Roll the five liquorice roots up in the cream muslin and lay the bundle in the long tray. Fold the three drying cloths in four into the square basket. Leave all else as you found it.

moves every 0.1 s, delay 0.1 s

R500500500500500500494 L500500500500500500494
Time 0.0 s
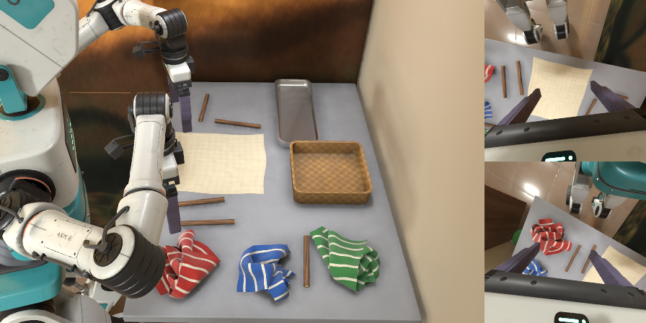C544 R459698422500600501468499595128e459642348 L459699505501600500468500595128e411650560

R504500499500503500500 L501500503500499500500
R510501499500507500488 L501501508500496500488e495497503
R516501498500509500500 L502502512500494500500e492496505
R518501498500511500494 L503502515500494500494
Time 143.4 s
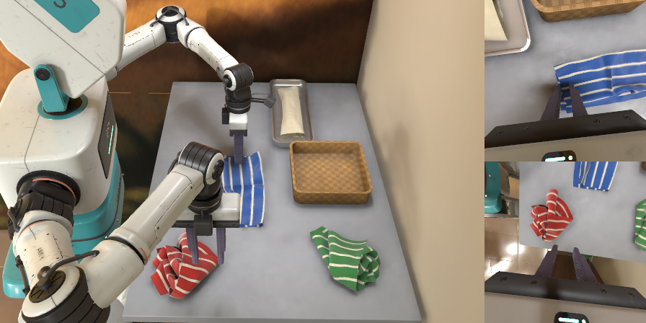C544 R483703392500600500600500499039e444638327 L498735500500600493499493400021e451661563

hold
L499503500500500500496
hold
hold
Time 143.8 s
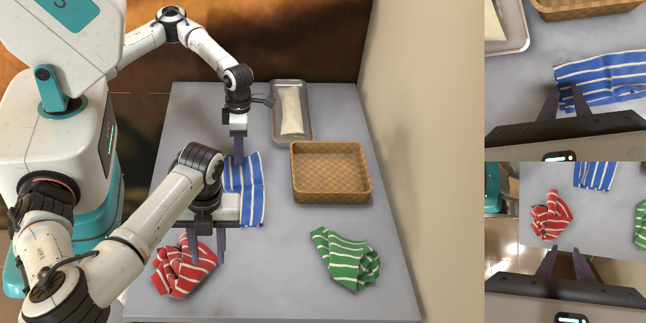C544 R483703392500600500600500499039e444638327 L498735500501600494499494400031e451661563

hold
hold
hold
L500502500499500501496
hold
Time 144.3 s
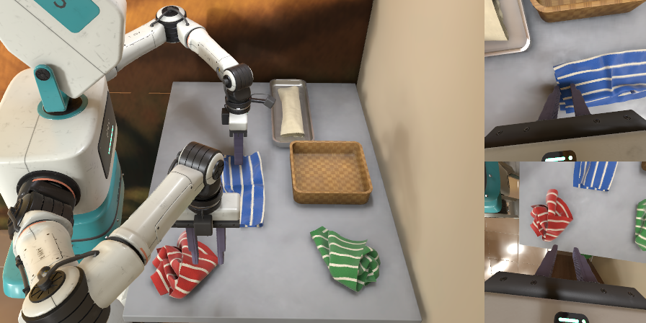C544 R483703392500600500600500499039e444638327 L498735500500600494499494400023e451661563

hold
hold
L500502500500500500495
hold
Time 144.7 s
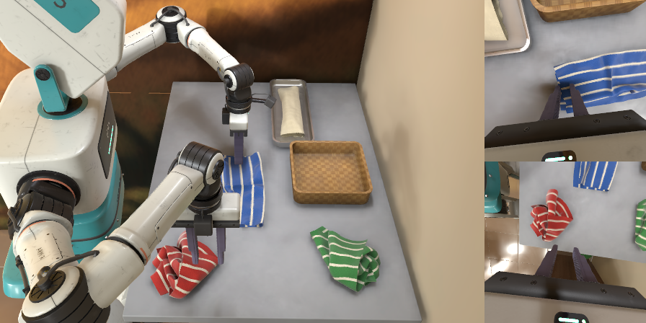C544 R483703392500600500600500499039e444638327 L498735500500600493499493400018e451661563

L499502500500500500496
hold
hold
L500502500
L500502500500500500495
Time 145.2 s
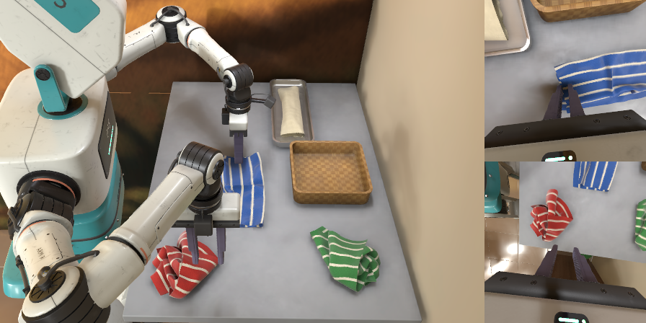C544 R483703392500600500600500499039e444638327 L498735500500600494499494400015e451661563

hold
hold
hold
L499502500499500501497
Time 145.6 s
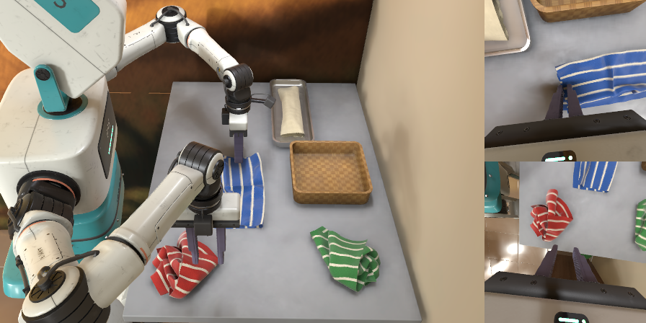C544 R483703392500600500600500499039e444638327 L498735500501600494499494400011e451661563

hold
hold
hold
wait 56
L500498499
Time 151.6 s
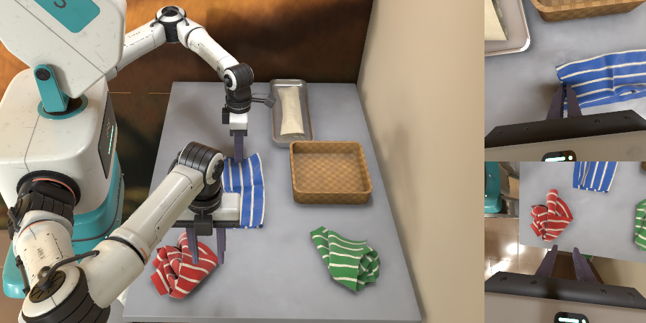C544 R483703392500600500600500499039e444638327 L498735500500600493499493400008e451661563

L500493499
L500489498500500500495
L500487498
L500488498500500500494
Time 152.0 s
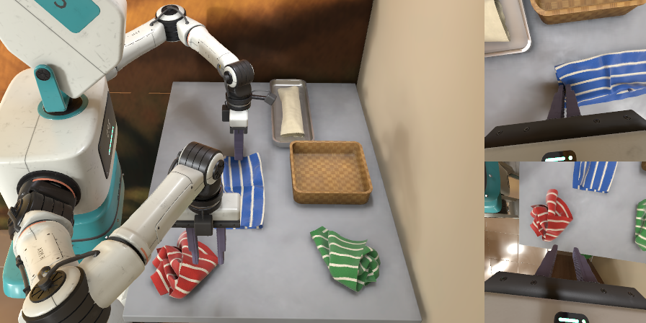C544 R483703392500600500600500499039e444638327 L498732500500600493499493400004e451660563

L500491499
L500495500
L500498500
hold
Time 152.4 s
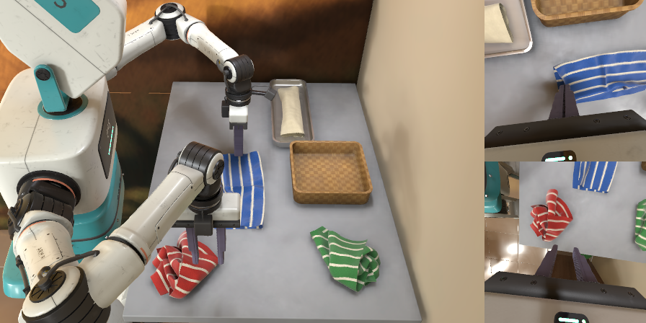C544 R483703392500600500600500499039e444638327 L498728499500600493499493400002e451659563

hold
L500504502502500500500
L500508505503500500500
L500510507503500500500
L500511507503500500500
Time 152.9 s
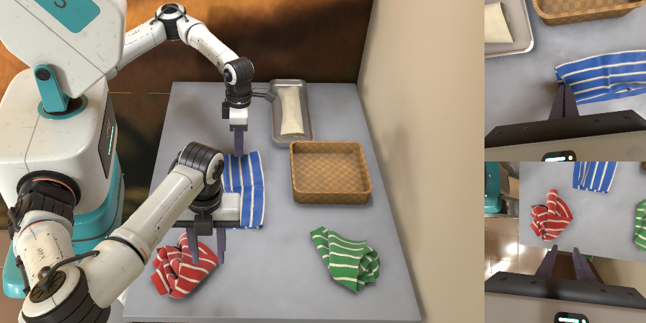C544 R483703392500600500600500499039e444638327 L498731501500600496499496400002e451659562

L501509506503500500500
L501506504503500500510
L501504503
hold
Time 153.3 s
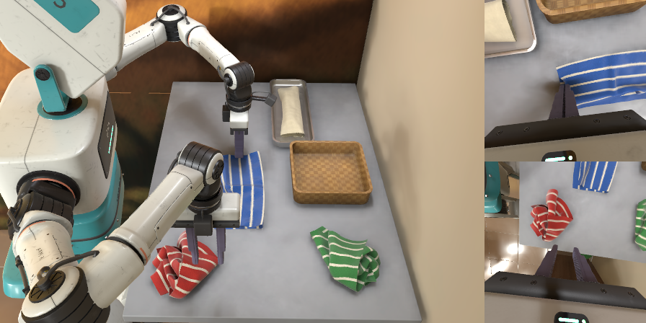C544 R483703391500600500600500499039e444638327 L498733503500600500499500400002e452660562

hold
L500502500
hold
L500499500
L500495500
